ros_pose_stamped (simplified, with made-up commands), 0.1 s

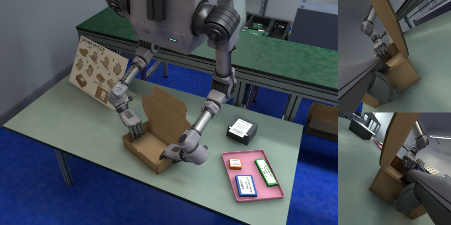R 116 -121 28, 5 21 -98, 19 96 22, 4, tips 13 42 122, 22 61 122, 5 60 125, -12 62 121, -34 76 109. L 160 121 27, -3 -22 -98, 16 96 -22, 8, tips 14 -37 122, 22 -60 124, 5 -61 124, -12 -62 121, -34 -76 109. Base. Camera 948 610 1112, -64 -41 -65, -56 83 1
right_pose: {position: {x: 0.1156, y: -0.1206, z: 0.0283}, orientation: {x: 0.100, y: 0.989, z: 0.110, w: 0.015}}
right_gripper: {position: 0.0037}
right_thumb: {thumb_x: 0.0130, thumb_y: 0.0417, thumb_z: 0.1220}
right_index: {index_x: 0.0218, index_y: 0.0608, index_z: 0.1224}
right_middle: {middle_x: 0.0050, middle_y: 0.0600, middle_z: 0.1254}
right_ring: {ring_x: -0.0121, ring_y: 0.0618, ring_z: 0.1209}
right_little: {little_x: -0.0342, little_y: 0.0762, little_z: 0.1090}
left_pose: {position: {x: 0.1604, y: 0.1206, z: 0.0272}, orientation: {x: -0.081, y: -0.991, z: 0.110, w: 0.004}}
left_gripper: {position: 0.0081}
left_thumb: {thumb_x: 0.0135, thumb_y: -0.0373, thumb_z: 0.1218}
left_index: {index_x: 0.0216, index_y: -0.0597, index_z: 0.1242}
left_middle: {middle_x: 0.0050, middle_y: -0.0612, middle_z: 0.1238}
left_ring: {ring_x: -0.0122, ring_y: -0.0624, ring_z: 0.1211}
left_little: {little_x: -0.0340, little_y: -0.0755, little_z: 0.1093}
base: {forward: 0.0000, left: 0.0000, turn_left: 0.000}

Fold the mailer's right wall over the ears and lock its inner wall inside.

right_pose: {position: {x: 0.1169, y: -0.1187, z: 0.0292}, orientation: {x: 0.092, y: 0.992, z: 0.089, w: 0.008}}
right_gripper: {position: 0.0000}
right_thumb: {thumb_x: 0.0179, thumb_y: 0.0691, thumb_z: 0.1077}
right_index: {index_x: 0.0208, index_y: 0.0523, index_z: 0.1195}
right_middle: {middle_x: 0.0050, middle_y: 0.0470, middle_z: 0.1204}
right_ring: {ring_x: -0.0122, ring_y: 0.0584, ring_z: 0.1200}
right_little: {little_x: -0.0342, little_y: 0.0733, little_z: 0.1090}
left_pose: {position: {x: 0.1603, y: 0.1177, z: 0.0291}, orientation: {x: -0.089, y: -0.992, z: 0.088, w: 0.008}}
left_gripper: {position: 0.0000}
left_thumb: {thumb_x: 0.0180, thumb_y: -0.0654, thumb_z: 0.1093}
left_index: {index_x: 0.0207, index_y: -0.0424, index_z: 0.1174}
left_middle: {middle_x: 0.0050, middle_y: -0.0537, middle_z: 0.1215}
left_ring: {ring_x: -0.0123, ring_y: -0.0597, ring_z: 0.1205}
left_little: {little_x: -0.0341, little_y: -0.0737, little_z: 0.1093}
base: {forward: 0.0001, left: -0.0002, turn_left: 0.000}
